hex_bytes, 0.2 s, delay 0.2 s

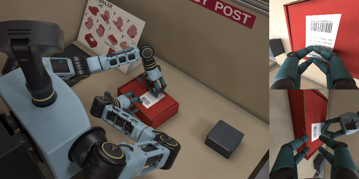R 1 997 779, 61 59 53, 44 -81 39, 24, tips 19 -20 131, 19 20 131, -19 20 131, -19 -20 131. L 108 1028 873, 28 90 -33, -59 43 68, 0, tips 19 3 130, 19 -8 131, -19 -8 132, -19 3 129. Base. Camera 1919, 0 76 65, 100 0 0

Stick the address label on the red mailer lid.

5BF88C7FC8A37098E1AC38007DF8008008278018008278018007D68007FA7F27EA800800800FFF800800800800800800800800800800800800800800800
